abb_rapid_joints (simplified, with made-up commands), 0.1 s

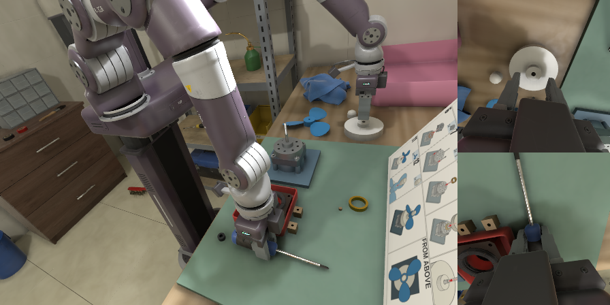R joints 16 50 26 93 0 11 -14, 420 -289 28, 0 0 -100, -3 -100 0, 29. L joints 1 61 20 58 0 42 -2, 569 199 75, 0 0 -100, -1 -100 0, 49. Torso joints 803. Base. Camera 584 -545 497, -49 66 -57, 87 43 -24
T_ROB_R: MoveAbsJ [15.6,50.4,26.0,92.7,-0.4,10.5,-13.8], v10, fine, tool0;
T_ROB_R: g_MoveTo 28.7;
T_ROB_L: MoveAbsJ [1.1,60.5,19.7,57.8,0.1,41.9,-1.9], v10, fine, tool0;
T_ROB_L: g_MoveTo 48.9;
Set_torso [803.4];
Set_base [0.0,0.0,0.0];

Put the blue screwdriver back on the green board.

T_ROB_R: MoveAbsJ [15.7,50.8,26.2,92.5,0.0,10.1,-14.1], v20, fine, tool0;
T_ROB_R: g_MoveTo 0.2;
T_ROB_L: MoveAbsJ [1.1,60.6,19.6,57.8,0.0,42.0,-1.8], v10, fine, tool0;
Set_base [0.0,0.2,0.0];
